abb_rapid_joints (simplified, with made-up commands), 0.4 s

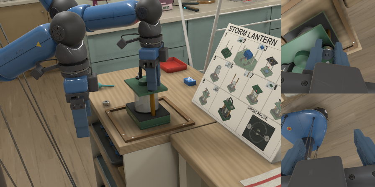R joints 27 -13 128 0 -114 -27, 312 -334 160, 1 0 -100, 0 -100 0, 94. L joints -37 31 67 0 -99 12, 510 -110 143, 0 0 -100, -42 -91 0, 24. Torso joints 841. Base. Camera 404 -1068 539, 6 91 -40, 99 -10 -8
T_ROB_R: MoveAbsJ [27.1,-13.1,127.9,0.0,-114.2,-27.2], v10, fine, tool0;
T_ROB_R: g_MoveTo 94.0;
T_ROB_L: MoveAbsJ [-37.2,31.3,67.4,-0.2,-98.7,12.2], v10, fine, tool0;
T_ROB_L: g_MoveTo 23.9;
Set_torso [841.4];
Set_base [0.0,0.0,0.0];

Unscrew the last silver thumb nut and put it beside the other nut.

T_ROB_L: MoveAbsJ [-37.8,30.9,68.0,-0.2,-98.9,-30.1], v20, fine, tool0;
T_ROB_L: g_MoveTo 34.9;
Set_base [0.0,-0.1,0.0];
